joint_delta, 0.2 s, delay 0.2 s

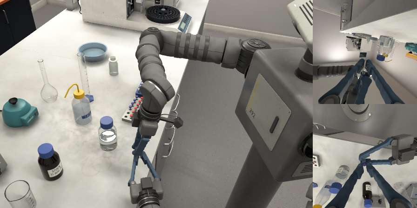R joints 90 28 -85 115 119 -116 -50, 479 -58 152, 21 -2 -98, 9 100 0, 9. L joints 37 35 -60 98 -53 45 -101, 470 -62 106, 0 -100 0, 100 0 0, 3. Camera 564 518 860, -18 -73 -66, -98 19 5

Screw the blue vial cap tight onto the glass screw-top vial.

R615438366432595539983491 L502500498501499498503497
